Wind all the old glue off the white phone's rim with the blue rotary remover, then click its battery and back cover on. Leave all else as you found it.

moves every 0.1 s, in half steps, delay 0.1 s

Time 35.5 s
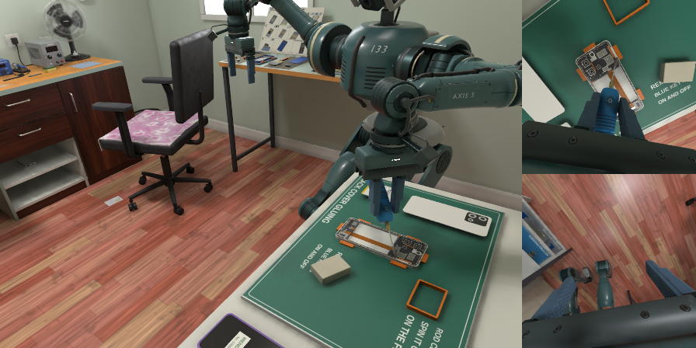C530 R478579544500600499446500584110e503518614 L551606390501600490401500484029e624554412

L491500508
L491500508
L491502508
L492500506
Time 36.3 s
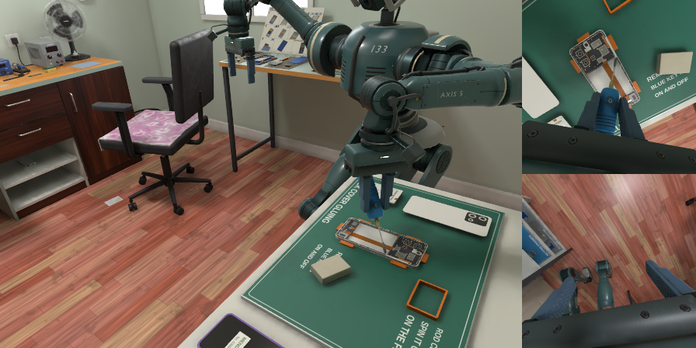C530 R478579544500600499446500584110e503518614 L547606393502600491401500484029e620553412

L492502506
L492500506
L491500508
L491500508
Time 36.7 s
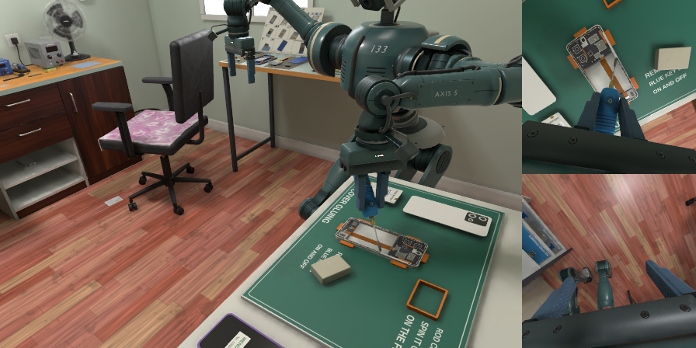C530 R478579544500600499446500584110e503518614 L545606395502600491401500484029e619553412

L491502508
L491502508
L491500508
L491500508
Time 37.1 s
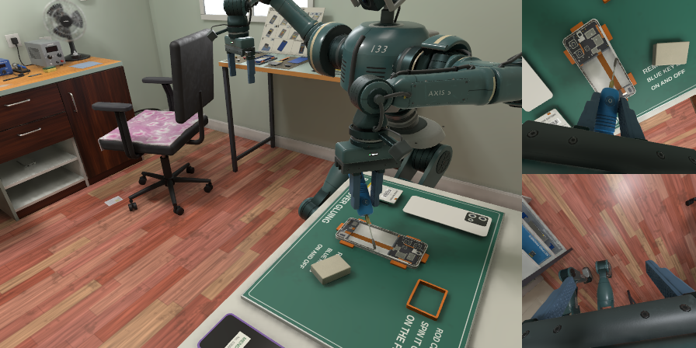C530 R478579544500600499446500584110e503518614 L543606396502600490401500484029e617552412

L492502506
L492502506
L493500505
hold
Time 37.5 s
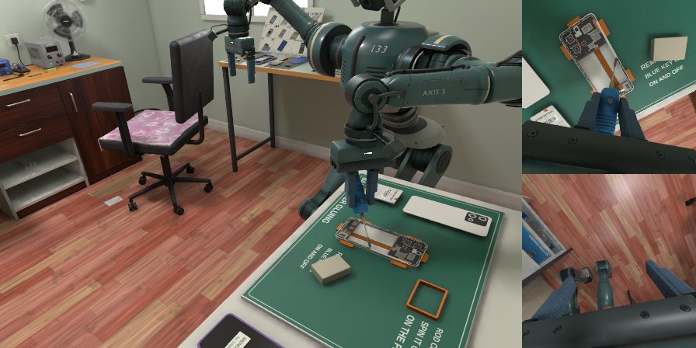C530 R478579544500600499446500584110e503518614 L541606398502600490401500484029e615552412

hold
hold
hold
hold
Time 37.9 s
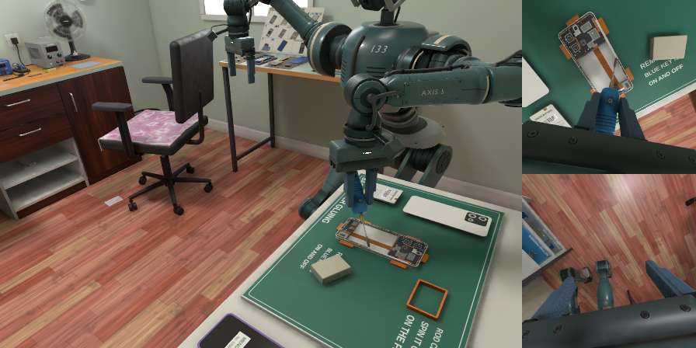C530 R478579544500600499446500584110e503518614 L541606398501600491401500484029e615552412

hold
hold
hold
hold
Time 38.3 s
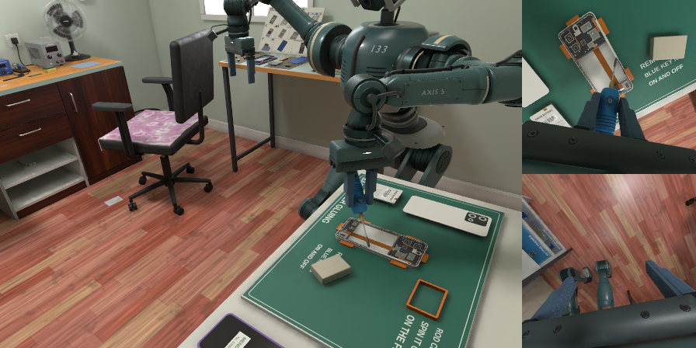C530 R478579544500600499446500584110e503518614 L541606398501600491401500484029e615552412

hold
hold
hold
hold
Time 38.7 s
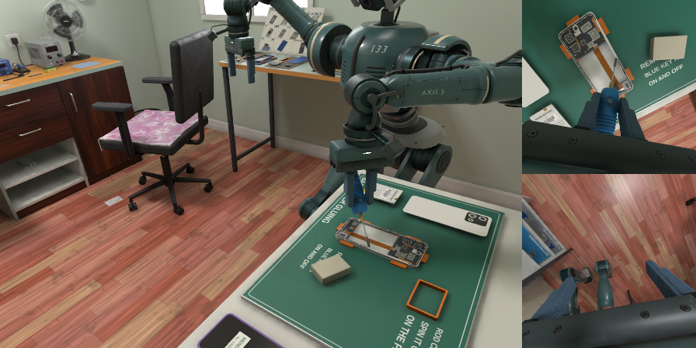C530 R478579544500600499446500584110e503518614 L541606398501600491401500484029e615552412

hold
hold
hold
hold
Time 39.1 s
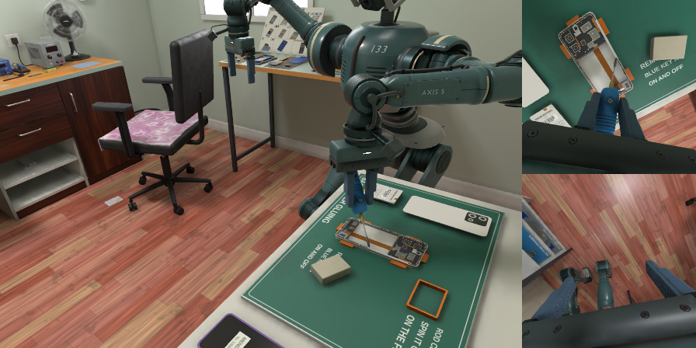C530 R478579544500600499446500584110e503518614 L541606398501600491401500484029e615552412

hold
hold
L497502503
L492502506
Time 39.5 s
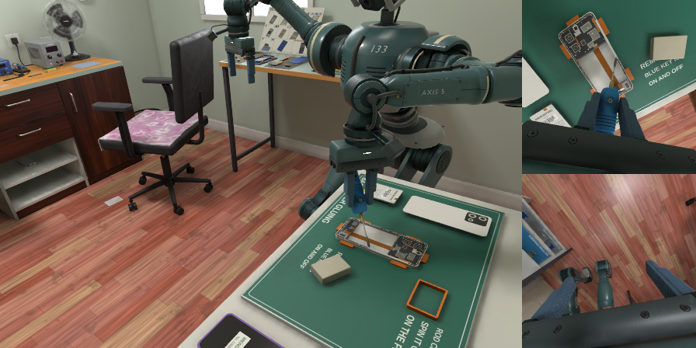C530 R478579544500600499446500584110e503518614 L541606398501600491401500484029e615552412

L491504508
L491502508
L491502508
L491502508
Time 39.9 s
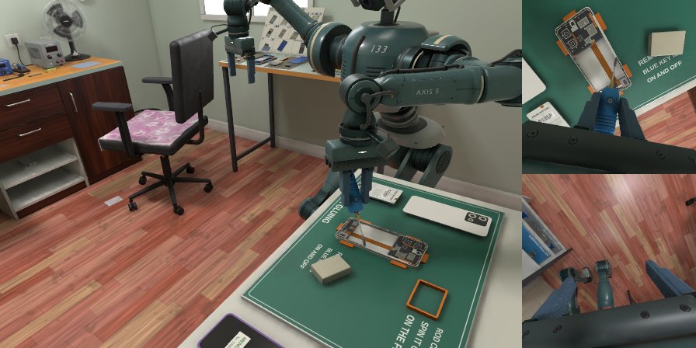C530 R478579544500600499446500584110e503518614 L539606399502600490401500484029e613552412

L491502508
L491502508
L491502508
L491500508
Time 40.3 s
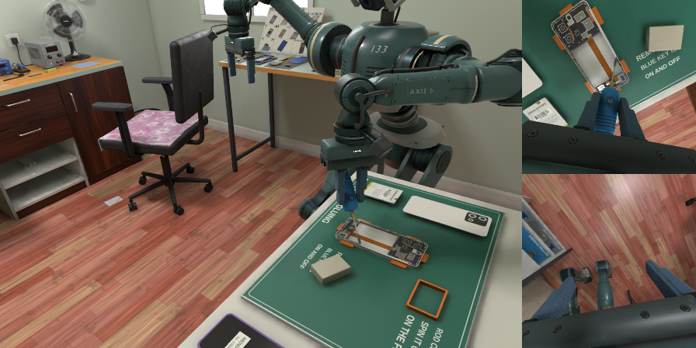C530 R478579544500600499446500584110e503518614 L537606401502600490401500484029e611552412

L492502506
L492502506
L491502508
L491502508
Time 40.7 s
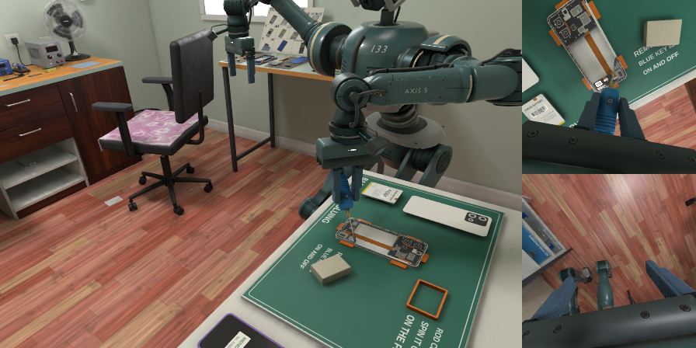C530 R478579544500600499446500584110e503518614 L535606402501600490401500484029e609552413

L491502508
L491502508
L492502506
L492502506
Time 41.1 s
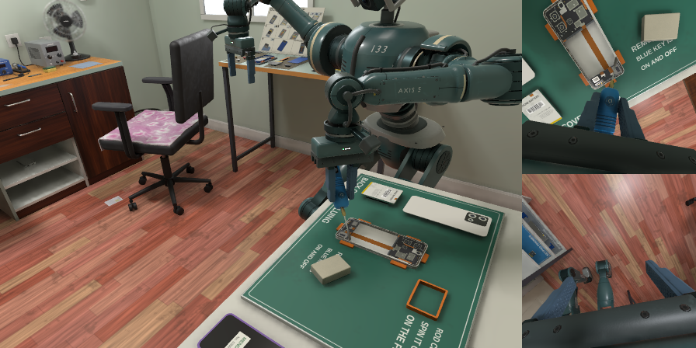C530 R478579544500600499446500584110e503518614 L533606404502600490401500484029e607551413

hold
hold
hold
hold
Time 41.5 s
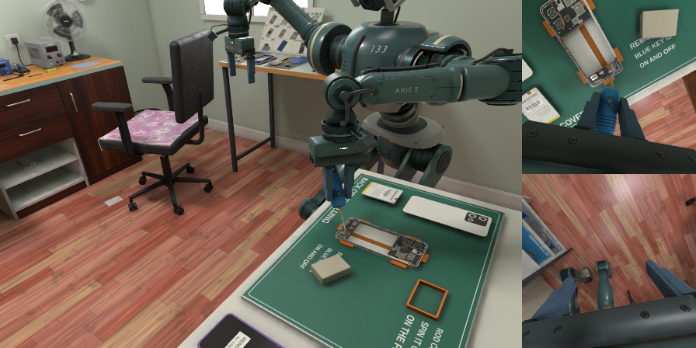C530 R478579544500600499446500584110e503518614 L532606405501600490401500484029e606551413

hold
hold
hold
hold
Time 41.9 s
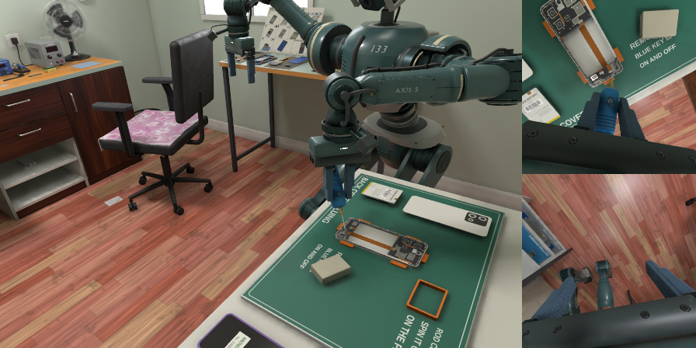C530 R478579544500600499446500584110e503518614 L532606405501600490401500484029e606551413

hold
hold
hold
hold
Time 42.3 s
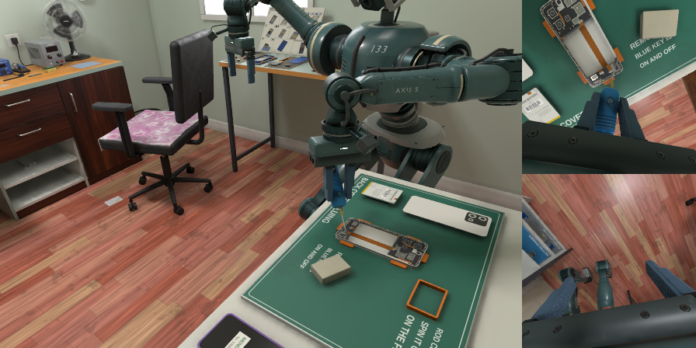C530 R478579544500600499446500584110e503518614 L532606405501600490401500484029e606551413

hold
hold
hold
hold
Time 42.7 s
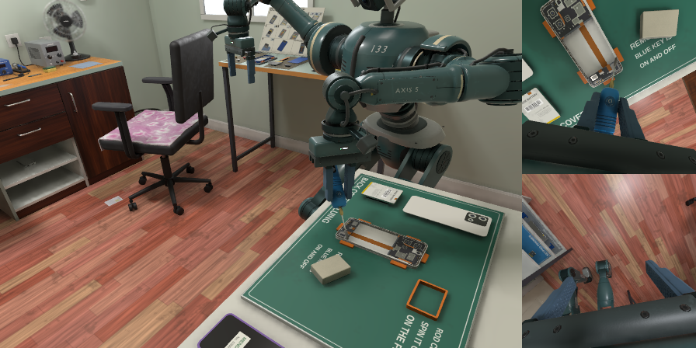C530 R478579544500600499446500584110e503518614 L532606405501600490401500484029e606551413

hold
hold
hold
hold
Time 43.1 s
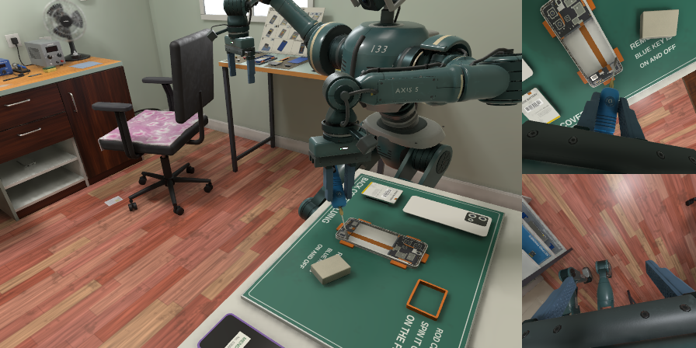C530 R478579544500600499446500584110e503518614 L532606405501600490401500484029e606551413

hold
hold
hold
hold
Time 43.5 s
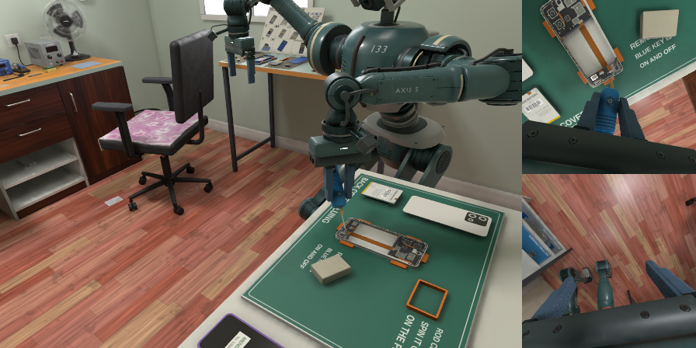C530 R478579544500600499446500584110e503518614 L532606405501600490401500484029e606551413

hold
hold
hold
hold
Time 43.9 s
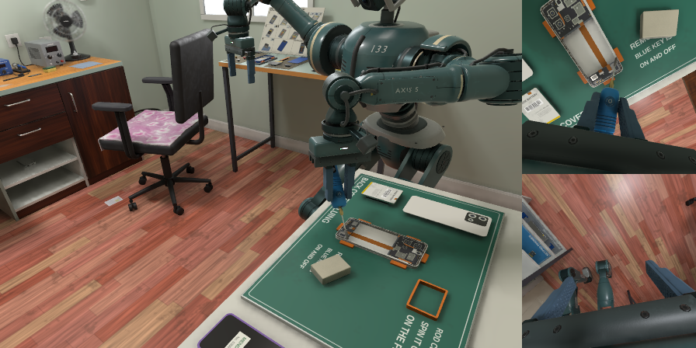C530 R478579544500600499446500584110e503518614 L532606405501600491401500484029e606551413

L500492500
L498480496
L487472481
L477472462
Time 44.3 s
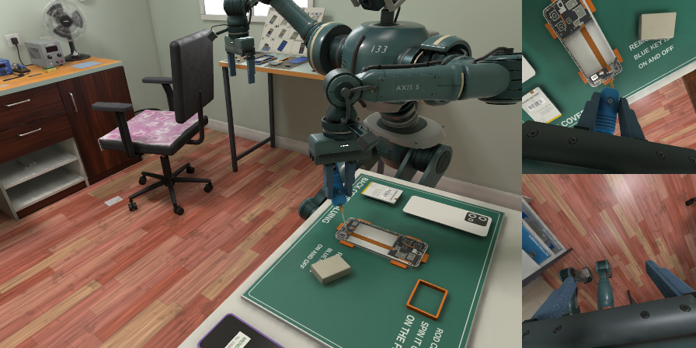C530 R478579543500600499446500584110e503518614 L531604404502600491401500484029e606551413

L467482440
L459494428
L461500429
L467504440
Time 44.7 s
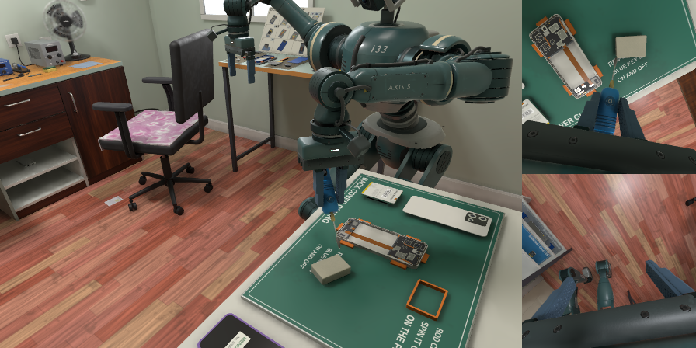C530 R478579543499600499446500584110e503518614 L524601390502600492401500484029e597551415

L480510465
L492516488
L497512497e499498502
hold
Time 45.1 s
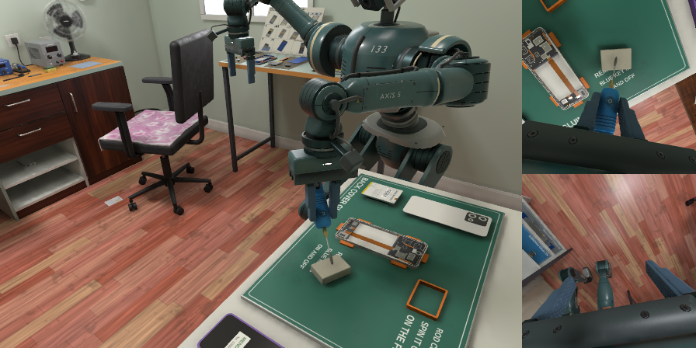C530 R478579543499600499446500584110e503518614 L520603384501600491401500484029e589553417

hold
hold
hold
hold
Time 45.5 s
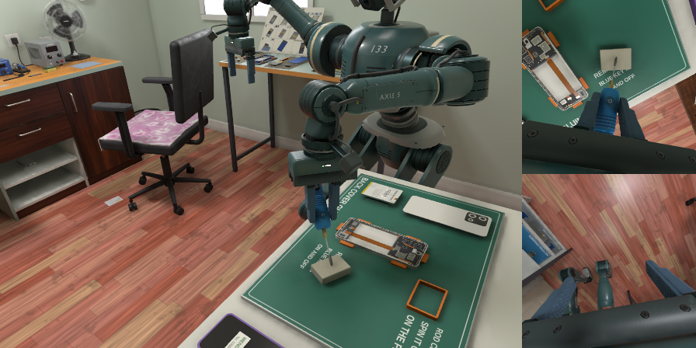C530 R478579544500600499446500584110e503518614 L520603384501600491401500484029e589552417

hold
hold
hold
hold
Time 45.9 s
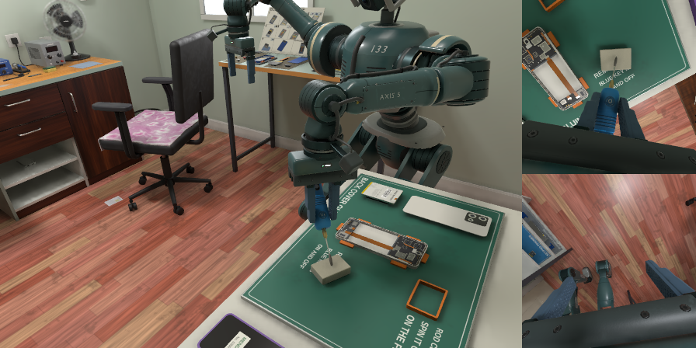C530 R478579544500600499446500584110e503518614 L520603384501600491401500484029e589552417

hold
hold
hold
hold
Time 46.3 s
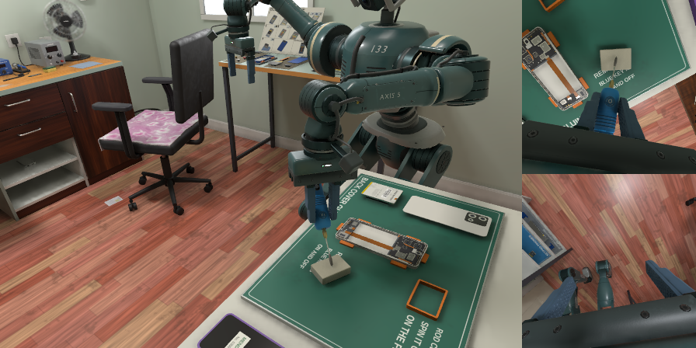C530 R478579544500600499446500584110e503518614 L520603384501600491401500484029e589552417

hold
L502500501
hold
L500502500
